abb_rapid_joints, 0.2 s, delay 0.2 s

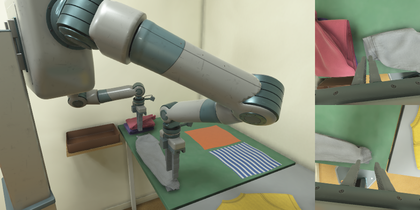R joints 57 43 -109 123 45 -72 107, 362 -196 872, 0 0 -100, -26 -96 0, 43. L joints 19 28 -32 96 28 -98 15, 530 286 842, 3 9 -100, -27 -96 -9, 8. Torso joints 929. Base. Camera -128 -736 1414, 58 74 -33, 78 -63 -3
T_ROB_R: MoveAbsJ [57.2,43.3,-108.7,123.5,45.1,-72.4,107.0], vmax, fine, tool0;
T_ROB_R: g_MoveTo 43.3;
T_ROB_L: MoveAbsJ [18.9,27.7,-32.1,95.7,28.1,-98.3,15.0], vmax, fine, tool0;
T_ROB_L: g_MoveTo 8.3;
Set_torso [928.9];
Set_base [0.0,0.0,0.0];

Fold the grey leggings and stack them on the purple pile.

T_ROB_R: MoveAbsJ [55.0,42.2,-108.9,119.5,43.6,-70.1,105.9], vmax, fine, tool0;
T_ROB_L: MoveAbsJ [19.7,26.5,-31.1,91.3,30.7,-95.3,12.7], vmax, fine, tool0;
T_ROB_L: g_MoveTo 34.2;
